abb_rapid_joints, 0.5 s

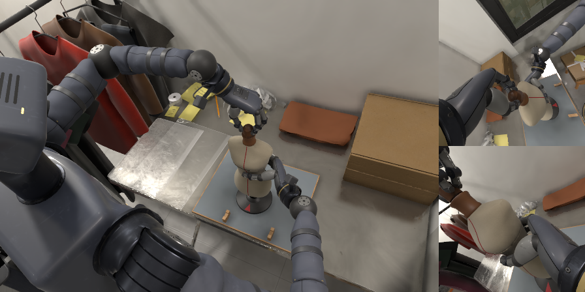R joints 17 45 -40 93 136 -34 -11, 493 -101 231, -19 97 -17, 98 19 1, 70, tips 14 4 124, 21 89 125, 5 88 125, -13 87 121, -28 106 101. L joints 93 16 -85 95 85 -60 14, 497 -101 395, 0 1 -100, -39 92 1, 20, tips 16 -27 124, 24 -61 125, 6 -63 125, -10 -43 56, -22 -42 51. Torso joints 791. Base. Camera 44 -444 1005, 45 47 -76, 59 -79 -14
T_ROB_R: MoveAbsJ [17.4,44.9,-39.5,93.0,135.9,-33.7,-11.4], vmax, fine, tool0;
T_ROB_R: g_MoveTo 69.9;
T_ROB_R: Set_thumb [14.5,3.9,124.2];
T_ROB_R: Set_index [20.7,89.4,125.3];
T_ROB_R: Set_middle [4.5,88.2,125.1];
T_ROB_R: Set_ring [-12.8,86.7,121.4];
T_ROB_R: Set_little [-28.0,105.9,100.7];
T_ROB_L: MoveAbsJ [93.2,16.3,-85.2,95.0,85.2,-59.8,14.0], vmax, fine, tool0;
T_ROB_L: g_MoveTo 19.5;
T_ROB_L: Set_thumb [15.5,-27.1,123.7];
T_ROB_L: Set_index [23.7,-60.7,125.4];
T_ROB_L: Set_middle [5.7,-62.6,124.8];
T_ROB_L: Set_ring [-10.3,-43.0,56.1];
T_ROB_L: Set_little [-21.8,-41.5,51.2];
Set_torso [790.6];
Set_base [0.0,0.0,0.0];

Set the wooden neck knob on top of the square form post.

T_ROB_R: MoveAbsJ [17.1,44.6,-39.2,92.5,135.9,-34.2,-11.7], vmax, fine, tool0;
T_ROB_R: g_MoveTo 54.8;
T_ROB_R: Set_thumb [14.9,23.0,123.3];
T_ROB_R: Set_index [21.1,79.1,125.5];
T_ROB_R: Set_middle [5.0,81.2,124.4];
T_ROB_R: Set_ring [-12.7,83.6,121.4];
T_ROB_R: Set_little [-27.8,105.9,100.7];
T_ROB_L: MoveAbsJ [87.1,4.8,-76.2,66.3,114.4,-83.9,-61.6], vmax, fine, tool0;
T_ROB_L: g_MoveTo 4.7;
T_ROB_L: Set_thumb [16.3,-44.9,118.3];
T_ROB_L: Set_index [21.8,-50.0,121.8];
T_ROB_L: Set_middle [5.6,-55.5,122.2];
T_ROB_L: Set_ring [-10.7,-42.6,55.6];
T_ROB_L: Set_little [-21.4,-41.5,51.2];
Set_torso [793.2];
Set_base [-0.1,0.0,0.0];
